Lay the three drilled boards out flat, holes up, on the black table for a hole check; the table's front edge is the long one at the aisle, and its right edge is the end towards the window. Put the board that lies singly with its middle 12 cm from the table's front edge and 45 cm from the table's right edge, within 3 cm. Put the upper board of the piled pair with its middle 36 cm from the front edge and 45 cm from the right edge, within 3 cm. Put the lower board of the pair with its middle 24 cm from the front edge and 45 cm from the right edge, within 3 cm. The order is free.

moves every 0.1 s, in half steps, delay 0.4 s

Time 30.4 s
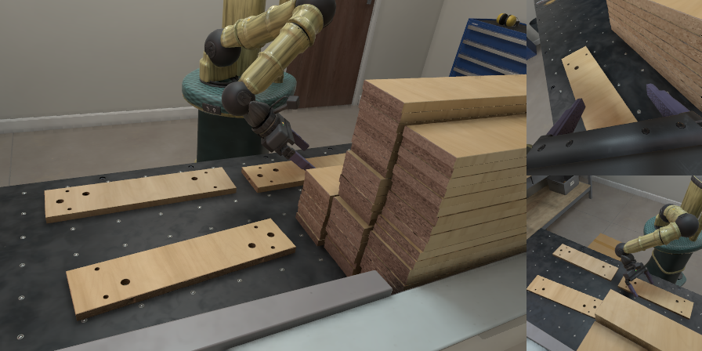C531 R542617478580559507509500400110e535539521

R513512516502484500500
R505508505502492500500
R502506500500498500500
hold
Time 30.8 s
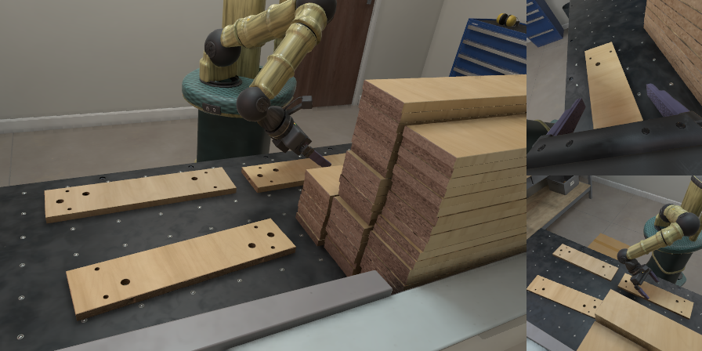C531 R547618486576559526532500405110e536538522

hold
hold
hold
R502502498
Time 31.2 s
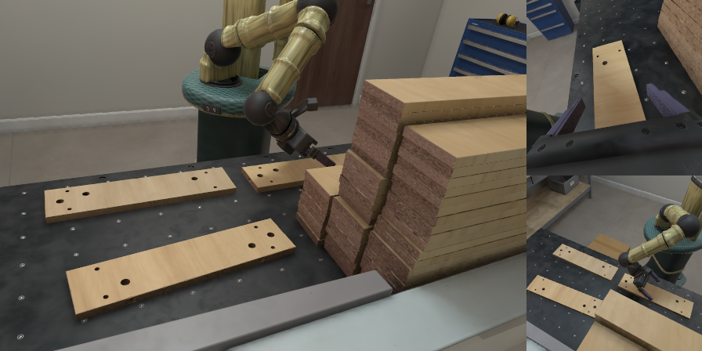C531 R549619490573560534542500409110e537539522

R502502500
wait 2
R513518504
R524534509
R520546508e522520508
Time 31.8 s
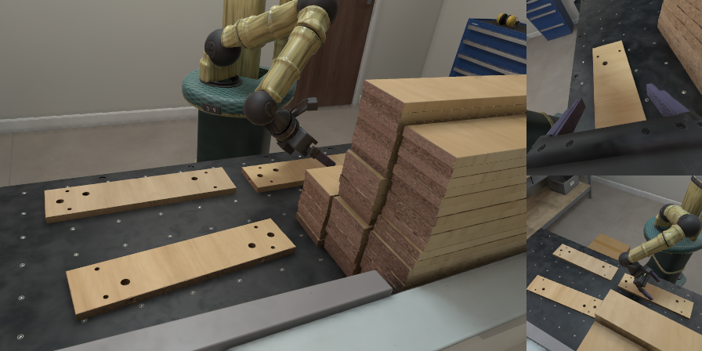C531 R549619490573560533542500409110e537539522

R506546501e516524501
R502538498500500500500
R502526498
R502516498
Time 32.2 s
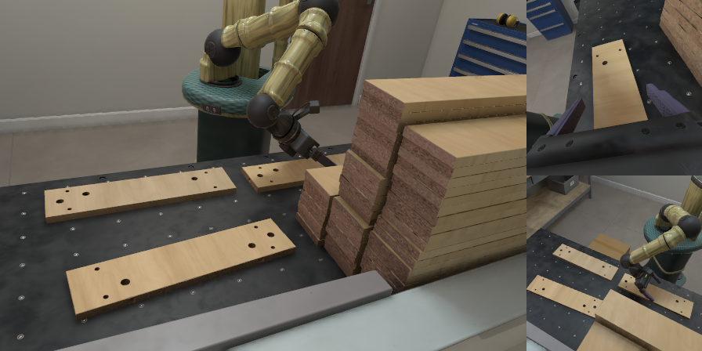C531 R551621491573560534542500409110e538540523

hold
hold
R502502498500500500460
R502502498500500500460
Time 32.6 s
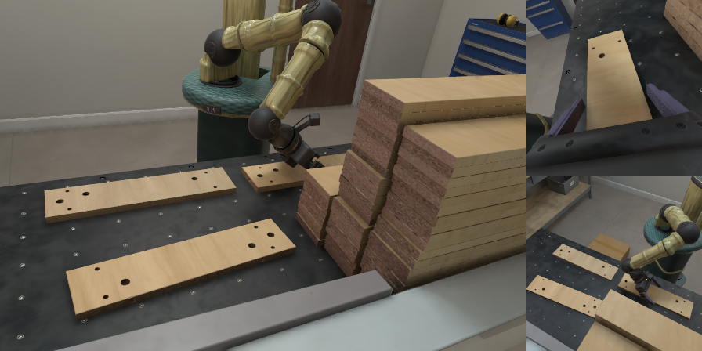C531 R553629492573560534542500409110e540546521

R499504496500500500460
R499504496500500500490
R501502496500500500490
R502492498500500500490
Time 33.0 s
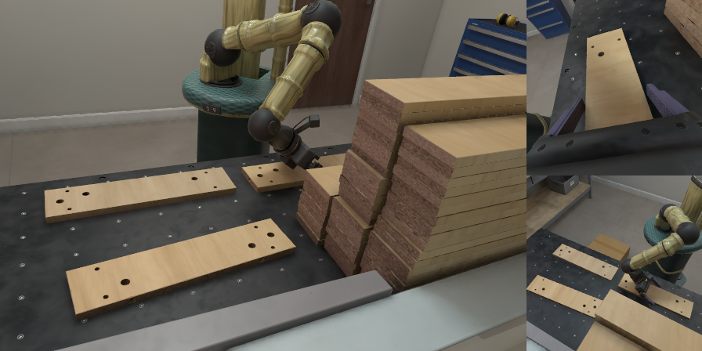C531 R553630492573560534542500409100e540546521

R502478498
R502462498
R501454496e499460527
R501468496e502472522
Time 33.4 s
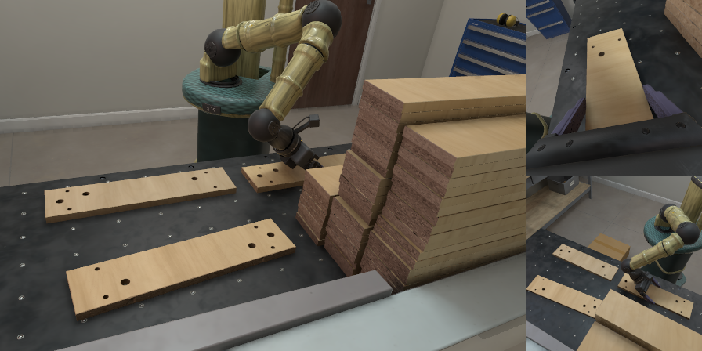C531 R553630492573560533542500409099e540546521

Re501482514
hold
hold
R477490488500504500500
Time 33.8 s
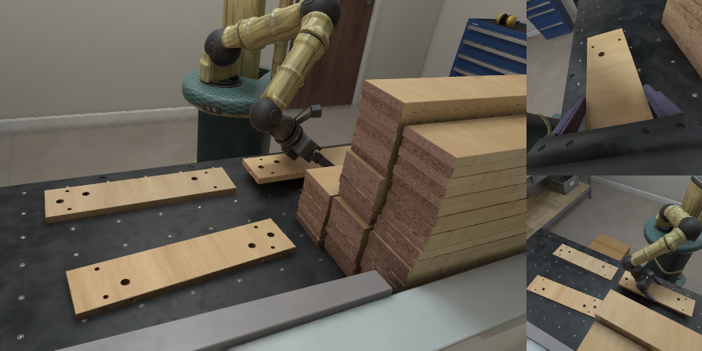C531 R553624492573560533542500409099e539541524

R451478479500508500500
R421478471500514500500e445458478
R403486464500518500500e435464468
R397492461500518500500
